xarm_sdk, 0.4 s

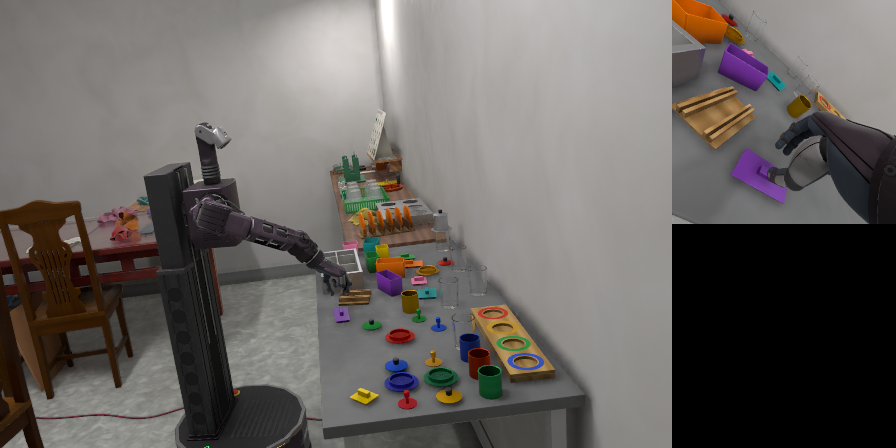R 501 -310 77, 3 1 -100, 100 8 3, 25, tips 13 21 104, 20 58 106, 5 58 105, -9 34 56, -18 33 49. Base. Camera 767 -2028 752, -14 96 -25, 99 11 -11
arm.set_servo_cartesian([500.8, -310.5, 77.1, 178.1, -0.2, 94.4])
arm.set_gripper_position(260)
arm.move_thumb(12.6, 20.6, 104.2)
arm.move_index(19.7, 57.7, 105.7)
arm.move_middle(4.8, 58.1, 105.3)
arm.move_ring(-8.5, 33.9, 55.5)
arm.move_little(-18.3, 33.4, 49.3)
base.move(0.0, 0.0, 0.0)

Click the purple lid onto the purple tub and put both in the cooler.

arm.set_servo_cartesian([505.8, -327.9, 49.3, 178.2, 0.3, 100.3])
arm.set_gripper_position(262)
arm.move_thumb(12.8, 20.2, 104.1)
arm.move_index(19.7, 57.6, 105.8)
arm.move_middle(4.7, 58.2, 105.3)
arm.move_ring(-8.5, 33.3, 54.9)
arm.move_little(-18.0, 33.4, 48.7)
base.move(0.2, 0.0, 0.0)
